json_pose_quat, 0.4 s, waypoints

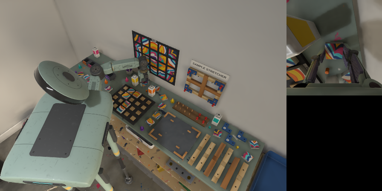R 705 -304 22, 0 0 -100, 56 -83 0, 49. Base. Camera -377 -422 1162, 63 8 -77, 7 -100 -4
{"arm": {"position": [0.705, -0.304, 0.022], "rotation": [0.000, 0.955, 0.295, 0.000], "gripper": 0.049}, "base": [0.000, 0.000, 0.000]}

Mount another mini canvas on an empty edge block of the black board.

{"arm": {"position": [0.658, -0.300, 0.117], "rotation": [0.000, 0.998, 0.063, 0.001], "gripper": 0.041}}
